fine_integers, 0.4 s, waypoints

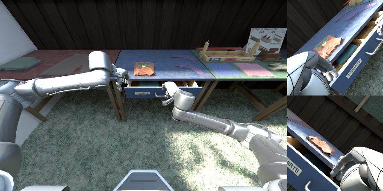R 629 -151 838, 48 4 -87, 86 14 48, 35, tips 15 26 133, 25 76 135, 7 78 136, -11 80 132. L 605 123 917, 3 -1 -100, -94 34 -3, 59, tips 12 -13 134, 25 -88 135, 7 -89 135, -11 -89 132. Base. Head 0 45. Camera 136 0 1302, 70 0 -71, 0 -100 0
62912,-15148,83831,17840,20850,5075,3456,1465,2639,13346,2514,7620,13501,665,7809,13552,-1101,7958,13152,60472,12271,91748,-17930,25596,-437,5944,1241,-1282,13373,2485,-8827,13525,656,-8866,13528,-1121,-8935,13158,0,0,0,17,7855

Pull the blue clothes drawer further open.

64589,-16904,77323,17030,16978,8004,3965,1395,2423,13375,2473,7671,13521,665,7718,13521,-1103,7753,13150,60491,12278,91734,-17928,25591,-436,5910,1229,-1329,13365,2482,-8845,13526,662,-8931,13521,-1125,-8916,13156,-11,-1,0,-11,7843
